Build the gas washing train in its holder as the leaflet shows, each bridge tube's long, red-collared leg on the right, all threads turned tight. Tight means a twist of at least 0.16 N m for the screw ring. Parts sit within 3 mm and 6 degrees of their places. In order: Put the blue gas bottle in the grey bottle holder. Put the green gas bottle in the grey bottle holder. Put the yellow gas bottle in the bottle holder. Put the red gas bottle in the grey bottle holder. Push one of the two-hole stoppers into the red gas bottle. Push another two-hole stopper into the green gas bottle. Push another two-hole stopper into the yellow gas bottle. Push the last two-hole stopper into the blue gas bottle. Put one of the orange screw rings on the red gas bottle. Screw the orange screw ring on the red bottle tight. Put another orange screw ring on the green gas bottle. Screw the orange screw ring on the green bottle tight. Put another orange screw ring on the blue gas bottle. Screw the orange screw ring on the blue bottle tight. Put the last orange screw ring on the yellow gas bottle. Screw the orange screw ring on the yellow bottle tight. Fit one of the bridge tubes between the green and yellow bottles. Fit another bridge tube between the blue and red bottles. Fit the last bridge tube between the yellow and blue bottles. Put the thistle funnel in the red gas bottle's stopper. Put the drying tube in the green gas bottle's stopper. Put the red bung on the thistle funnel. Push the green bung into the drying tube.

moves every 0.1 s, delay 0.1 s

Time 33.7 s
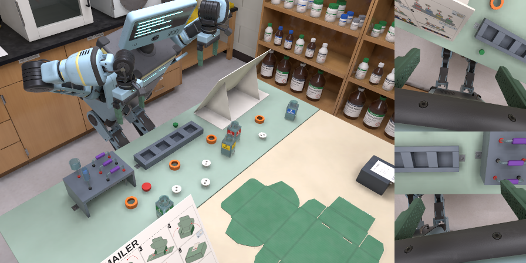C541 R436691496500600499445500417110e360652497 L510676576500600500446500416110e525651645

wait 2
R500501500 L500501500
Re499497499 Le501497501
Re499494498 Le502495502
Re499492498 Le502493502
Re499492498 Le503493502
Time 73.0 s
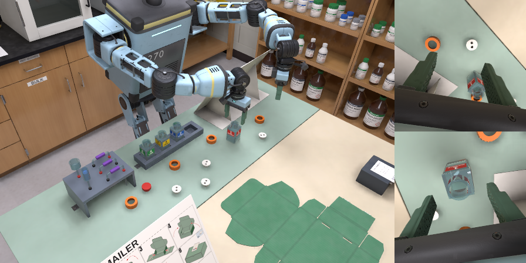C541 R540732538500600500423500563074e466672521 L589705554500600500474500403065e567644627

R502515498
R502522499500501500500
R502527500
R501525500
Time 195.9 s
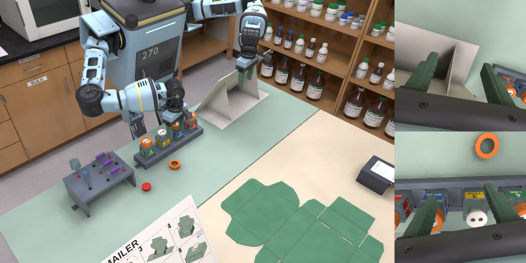C541 R475732511499600500448500414068e400678499 L553699567500600500438500422062e562638643

R500528470499458499500
R500525474499463500500
R499521479499470500500
R500515485500478500500
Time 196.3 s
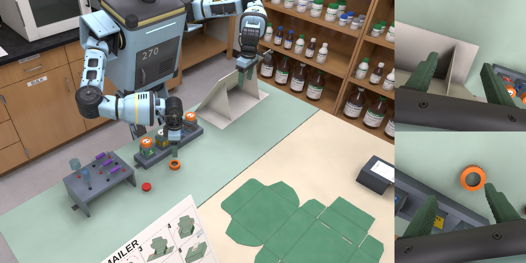C541 R474744498499600500505500400068e399680500 L553699567500600500438500422062e562638643

R500509491500487500500
R500503496500494500500
hold
hold
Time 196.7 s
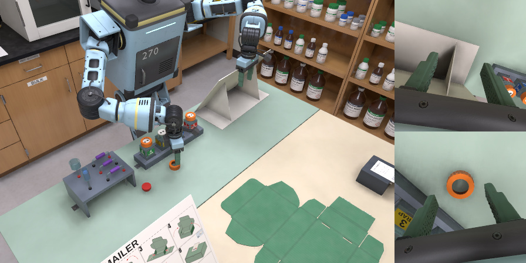C541 R474748494499600500528501404068e400681500 L553699567500600500438500422062e562638643

R500505500
R499512500
R498521500
R498525500
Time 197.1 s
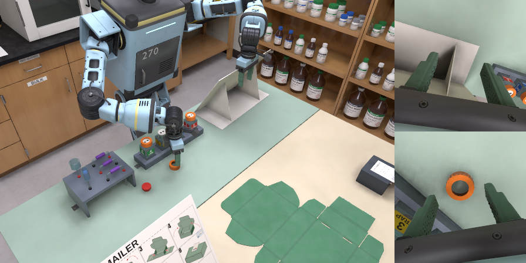C541 R474751494499600500528500404068e400682500 L553699567500600500438500422062e562638643

R499523500
R500516500
R500508501
R500504501e500498500
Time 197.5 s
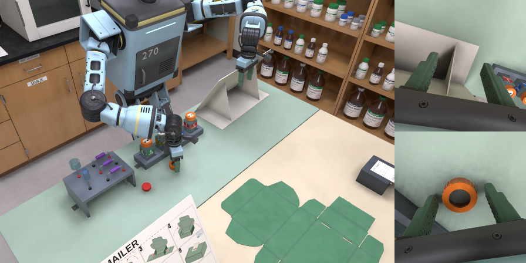C541 R474760494499600500528500404068e400686502 L553699567500600500438500422062e562638643

R500501500
hold
hold
R499500500500500500460
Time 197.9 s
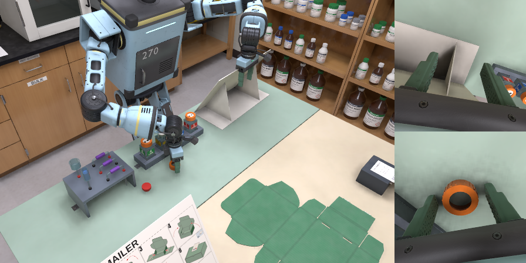C541 R474761494499600500528500404068e401686502 L553699567500600500438500422062e562638643

R500500500500500500460
R500500500500500500460
R500500500500500500460
R500500500500500500490
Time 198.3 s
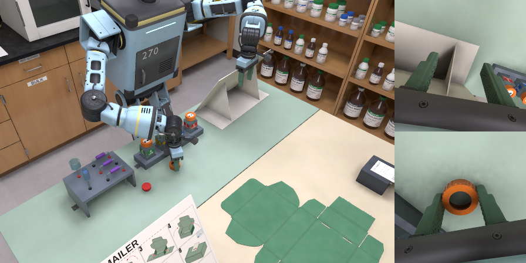C541 R474761494499600500528500404046e401686502 L553699567500600500438500422062e562638643

R500500500500500500490
R500500500500500500490
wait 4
R500493500
R499484501500498500500
R497473504500491500500
R495464508500483500500
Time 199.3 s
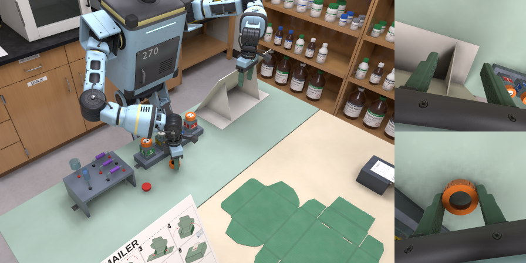C541 R473757494499600500529500404046e400685501 L553699567500600500438500422062e562638643

R493454513500473500500
R491450518500465500500
R489454520500459500500
R488461521501457501500e489479496
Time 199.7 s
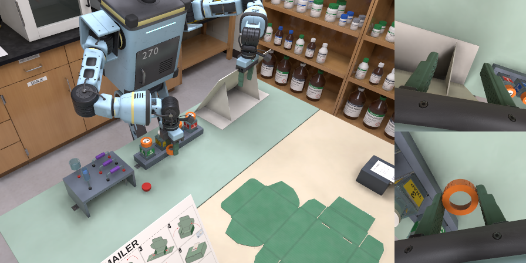C541 R471739499499600499562500421046e395677499 L553699567500600500438500422062e562638643

R488473522501456501500e491483497
R489483522500456500500
R488489522500456500500
R489489521501457500500
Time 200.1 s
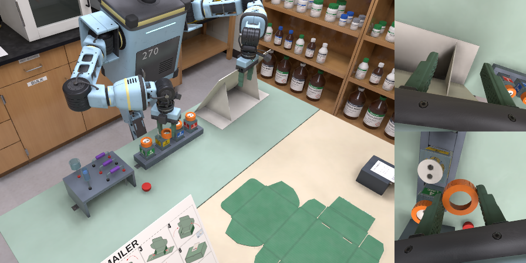C541 R466727509499600499597501475046e390670498 L553699567500600500438500422062e562639643

R490491519501461501500
R491493516500467501500
R494495512500477500500
R497497507500486500500
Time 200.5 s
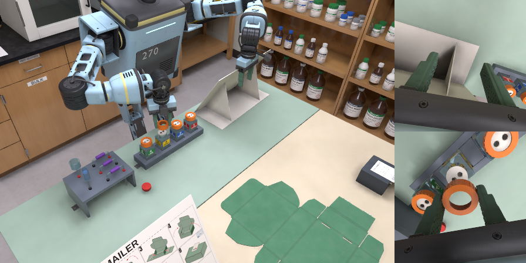C541 R461722517499600500595501532046e388668497 L553699567500600500438500422062e562638643

R499499503501493500500
hold
R500500500
hold
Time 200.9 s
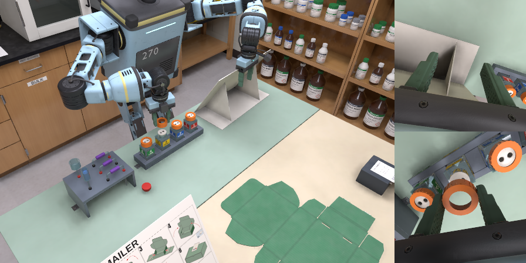C541 R460722519499600500590501544046e387668497 L553699567500600500438500422062e562638643

R500501500
R500506500
R500513501
R499520501e499505501
R499524501
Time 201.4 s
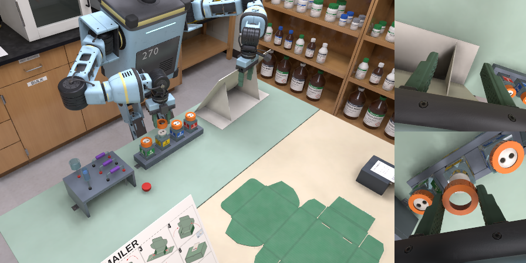C541 R460724519499600500590501544046e387669498 L553699567500600500438500422062e562638643

R500520500
R500514500499500499500
R500510500
R500508500
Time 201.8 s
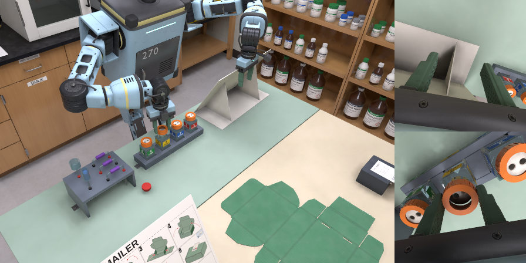C541 R460733519499600500590501544046e387672498 L553699567500600500438500422062e562638643

R500504500
hold
hold
R501502500501517500500
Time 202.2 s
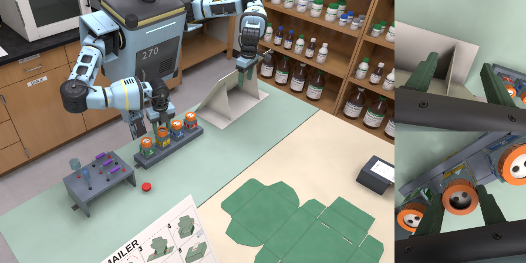C541 R460735519499600499590501544046e387673498 L553699567500600500438500422062e562638643

R501502500501536500500
R501502500500547500500
R501502500500552500500e499503501
R501502500500555500500
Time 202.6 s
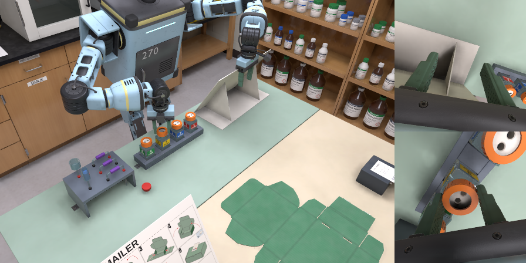C541 R460735519499600499600501493046e387674499 L553699567500600500438500422062e562638643

R501502500500557500500
R500502500500557500500
R500502500500556499500e499504500
R500502500500556500500
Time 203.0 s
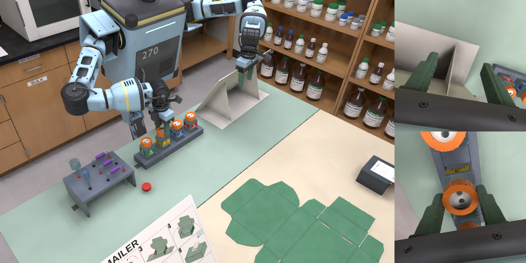C541 R460735519499600499563500422046e387676499 L553699567500600500438500422062e562638643

R500502500500556500500
R500502500500557500500
R500502500500557500500
R500502500500557500500e498504502
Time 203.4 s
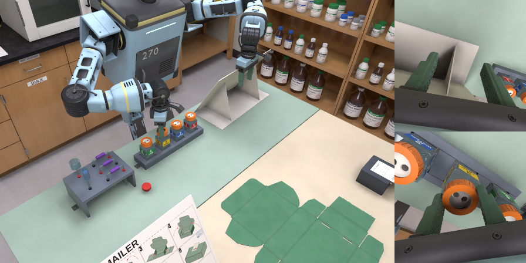C541 R460735519499600500486499401046e387678499 L553699567500600500438500422062e563638643

R500502500500556500500
R500502500500556500500
R500502500500556499500
R500502500500556499500e498505501
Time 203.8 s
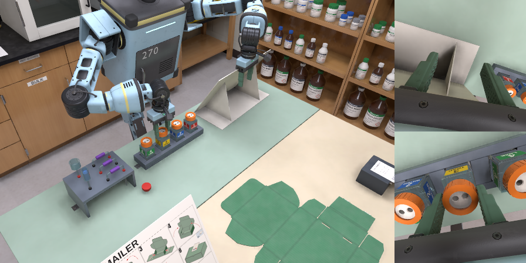C541 R460735518499600499418499443046e386681500 L553699567500600500438500422062e562638643

R500502500501556500500
R500502500501556500500
R500502501500555500500
R500502501500555500500e499505502
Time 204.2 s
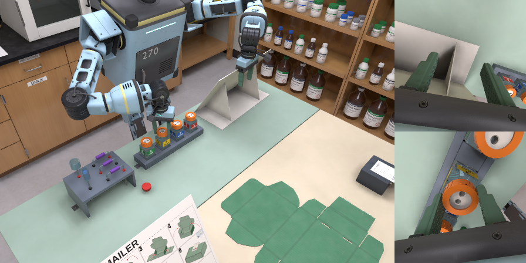C541 R460735518499600500403499522046e386683501 L553699567500600500438500422062e562638643

R500502501500554500500
R500502501500544500500
R500502501500532500500
R501501501501518500500
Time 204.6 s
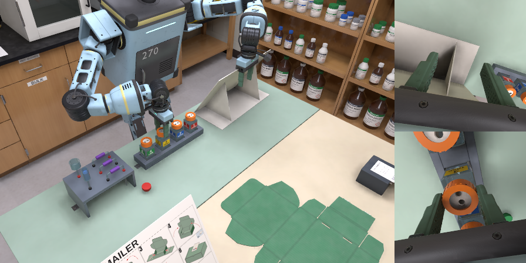C541 R460735519499600499440500580046e386685502 L553699567500600500438500422062e562638643

hold
hold
R500501500500500500512
hold
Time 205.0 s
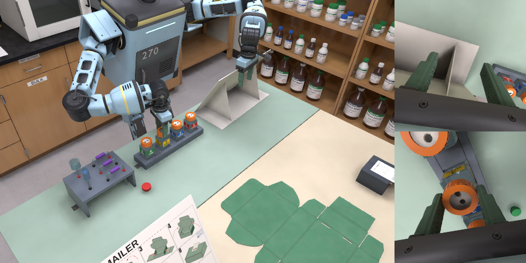C541 R460735519499600500449500586048e386686502 L553699567500600500438500422062e562638643

hold
R500500500
R500500500500497499500
R500500500500482500500
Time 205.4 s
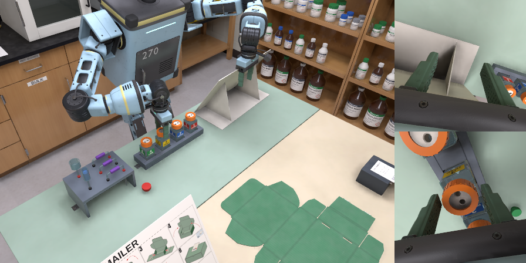C541 R460736519499600500448500585058e386686502 L553699567500600500438500422062e562638643

R500500500500465500500
R500500500500453500500e500492497
R500500500500447500500
R500500500500444500500
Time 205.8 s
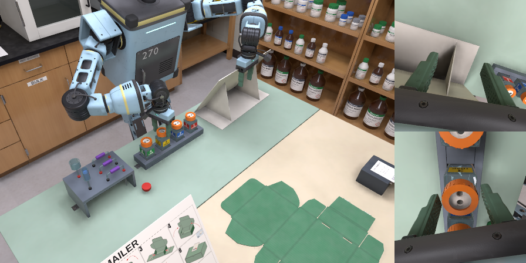C541 R460736518499600499411500546058e386685501 L553699567500600500438500422062e562638643

R500500501500443500500
R500500501500443500500
R500500500500442500500e501491497
R500500499500443500500
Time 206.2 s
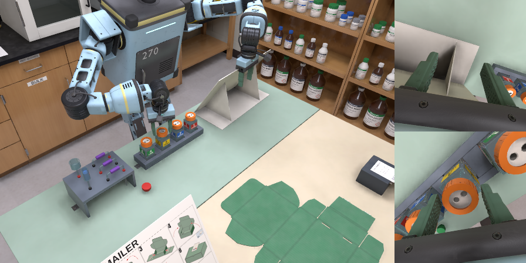C541 R460736519500600500407499464058e386682501 L553699567500600500438500422062e562638643

R500499499500443500500
R500499500500443500500
R500500500500444500500
R500501501500444500500
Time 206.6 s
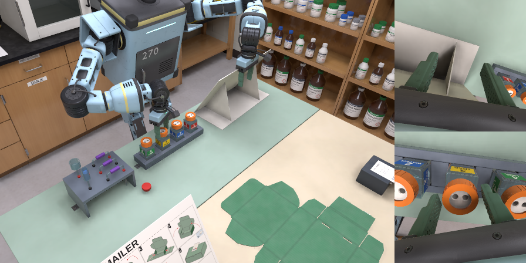C541 R460735519500600500465500406058e386679500 L553699567500600500438500422062e562638643

R500500500500443500500e501492498
R500499500500443500500
R500500500500443500500
R500501501500443500500
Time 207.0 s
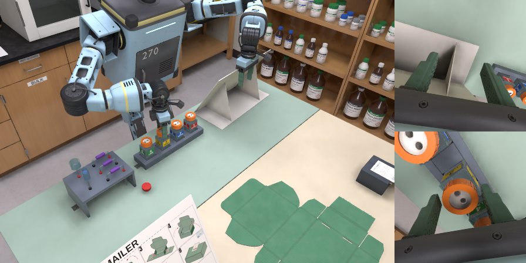C541 R460735519499600500547500412058e386677499 L553699567500600500438500422062e562638643

R500500500500443499500
R500499500500442499500e500493499
R500499500500445500500
R500500500499455500500
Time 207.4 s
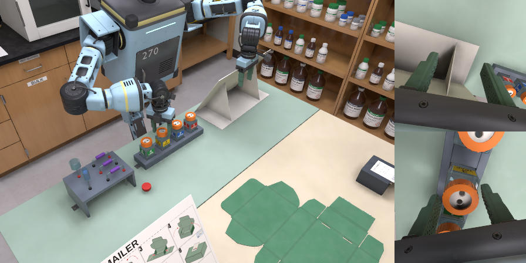C541 R460735519499600500597501476058e386675499 L553699567500600500438500422062e562638643

R500501500500467500460
R500500500500482500460
R500499500500494500460
R500500500500500500460
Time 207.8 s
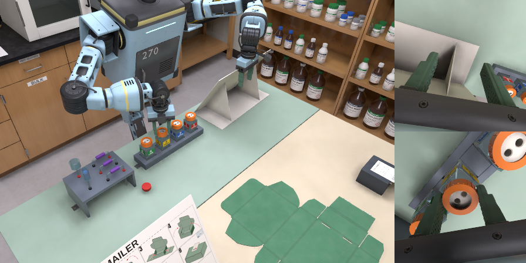C541 R460735519499600500599501517046e387674499 L553699567500600500438500422062e562638643

R500500500500504500490
R501500500500518500490
R501500500500534500490
R501501500500547500500e499502500
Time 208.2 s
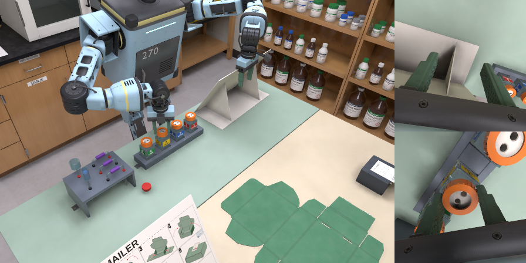C541 R460735519499600500600501499046e387674499 L553699567500600500438500422062e562638643

R500501500500554500500
R500501500500556500500
R500501500500557500500
R500501500500557500500e499504501
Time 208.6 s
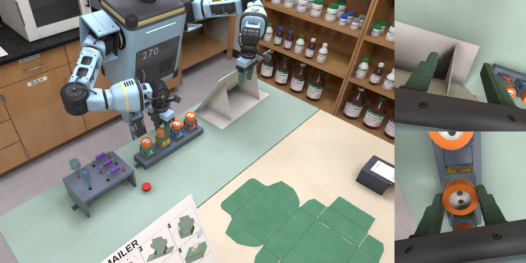C541 R460735519499600500569501428046e387676499 L553699567500600500438500422062e562638643

R500501500500557500500
R500501500500557500500
R500501500500558500500
R500501500501557500500e500504501
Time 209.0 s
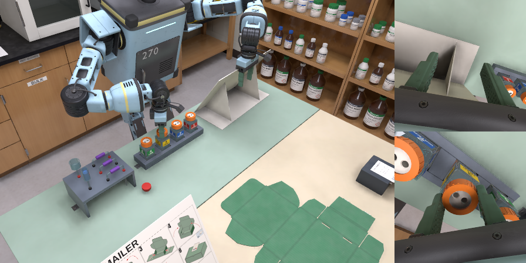C541 R460736519499600499492499400046e386678500 L553699567500600500438500422062e562638643

R501501501501557500500
R501501501500557500500
R500501501500557500500
R500501501501557499500e498505502
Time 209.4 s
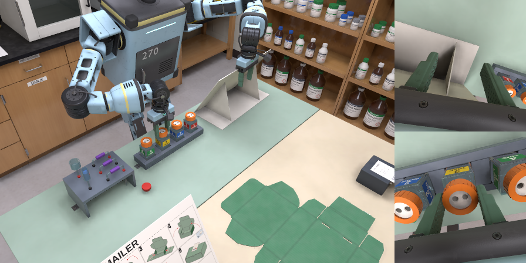C541 R460736519499600499420498440046e386681500 L553699567500600500438500422062e562638643

R501501501501557499500
R501501501501557500500
R501501501501557500500
R501501501501557499500e499505502
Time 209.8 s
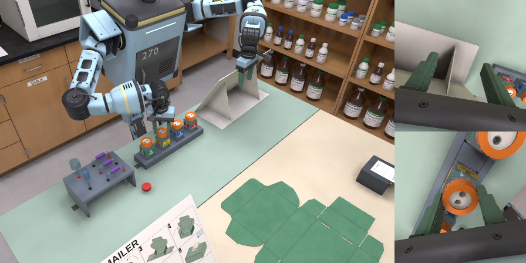C541 R460736519499600499402499520046e386683501 L553699567500600500438500422062e562638643

R501501500500555499500
R501501500500546500500
R501501500500533500500
R500501500500518499500
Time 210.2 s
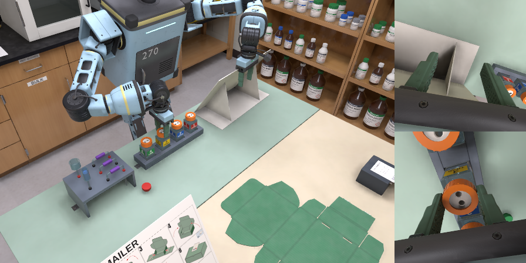C541 R460736519499600500440500580046e386686502 L553699567500600500438500422062e562638643

hold
hold
hold
R501501500500500500512
hold
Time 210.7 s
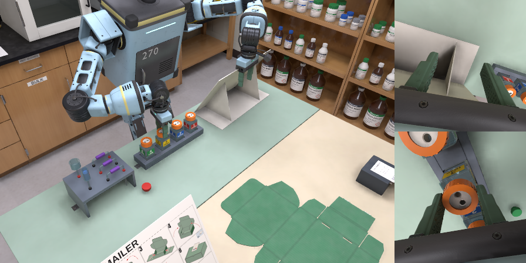C541 R460736519499600500449500586046e386687502 L553699567500600500438500422062e562638643

hold
hold
R500500500500490500500
R500500500500474500500
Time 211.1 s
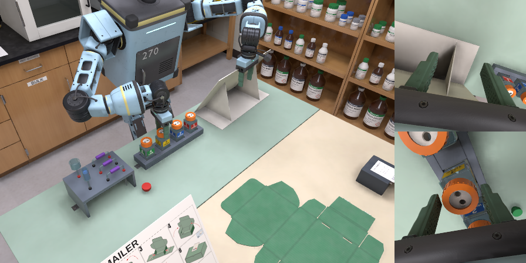C541 R460736519499600500449500586058e386687502 L553699567500600500438500422062e562638643

R500500500500459500500e499492498
R500499500500450500500
R500499500500445500500
R499501501500443500500
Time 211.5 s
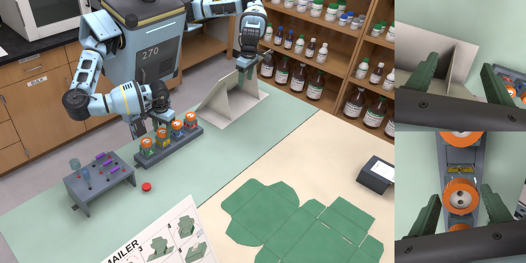C541 R460736519499600500412500547058e386684502 L553699567500600500438500422062e562638643

R500500500500443500500
R500500500500444500500e501492497
R500500500500444500500
R500500500500444500500
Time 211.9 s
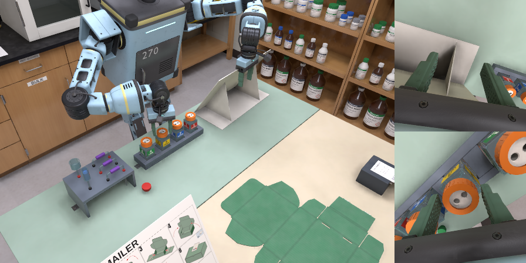C541 R460736519499600500406499466058e386682501 L553699567500600500438500422062e562638643

R500499500500443500500
R500500500500444500500
R500500500500443500500e500492498
R500500500500444500500
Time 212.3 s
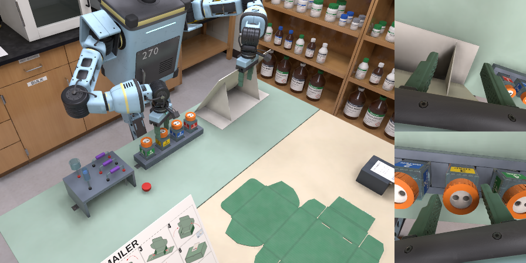C541 R460736519499600500463500407058e386680500 L553699567500600500438500422062e562638643

R500500500500444500500
R499500500500444500500
R500500500500444499500
R500500500500443499500e500493498
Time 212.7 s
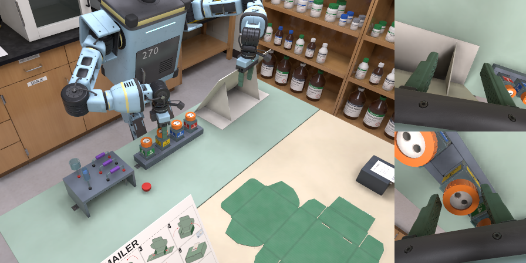C541 R460736519499600500543500410058e387677499 L553699567500600500438500422062e562638643

R500500500500443500500
R500499500499443500500
R500499500500444500500
R500500500500444500500
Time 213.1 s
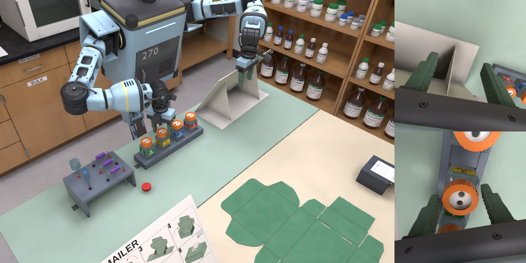C541 R460736519499600500596500472058e387675499 L553699567500600500438500422062e562638643

R500501500500444500500e501494499
R500500500500444500500
R500500500500449500500
R500500500500460500500
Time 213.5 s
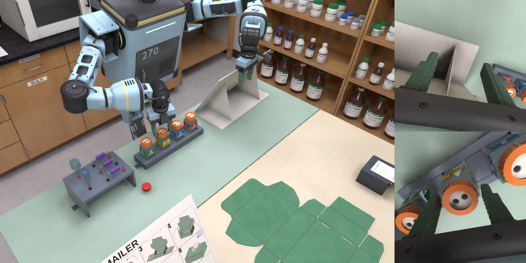C541 R460736519499600500585501552058e387673498 L553699567500600500438500422062e562638643

R500500500500475499460
R500500500500490499460
R500500500500498500460
R500500500500500500490
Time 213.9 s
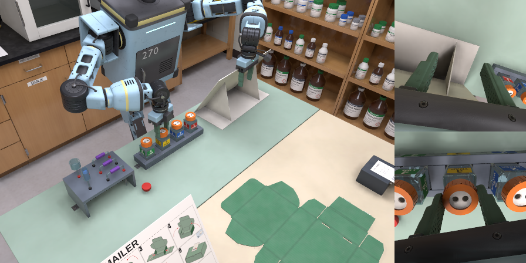C541 R460736519500600500558500581046e387672498 L553699567500600500438500422062e562638643

R500500500500510500490
R500501500500526500490
R500501500500541500500e501501500
R500501500500551500500
